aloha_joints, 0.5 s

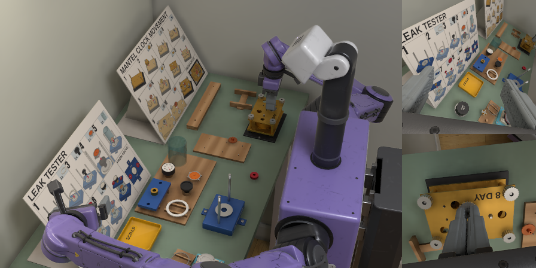R joints 127 132 64 114 24 129 121, 252 -585 92, 0 1 -100, 2 100 1, 6. L joints 146 50 29 91 22 -66 124, 563 193 343, 19 -85 -50, -94 -31 16, 94. Torso joints 786. Base. Camera 51 1129 1461, 19 -73 -66, -97 -24 0
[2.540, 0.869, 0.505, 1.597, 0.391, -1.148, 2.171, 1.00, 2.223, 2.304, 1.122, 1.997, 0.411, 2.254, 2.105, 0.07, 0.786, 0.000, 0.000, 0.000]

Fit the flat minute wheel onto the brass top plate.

[2.540, 0.869, 0.505, 1.596, 0.391, -1.148, 2.171, 1.00, 2.236, 2.318, 1.093, 1.993, 0.405, 2.228, 2.113, 0.00, 0.786, 0.000, 0.000, 0.000]
